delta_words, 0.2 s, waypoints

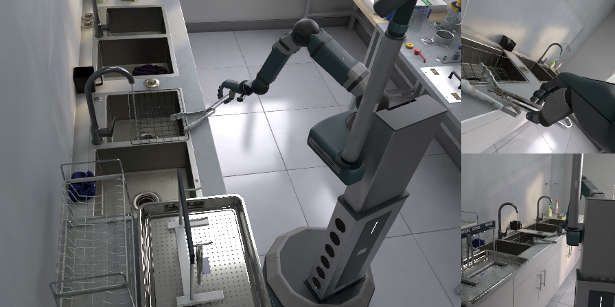R 49 1272 1621, -33 93 14, -63 -33 70, 19, tips 15 27 125, 24 60 126, 7 62 126. Base. Camera 1376, 5 71 70, 100 -7 0

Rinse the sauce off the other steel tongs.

R near 1 tipaway 0 close 15t500504499i499498499m500498499 B545502567
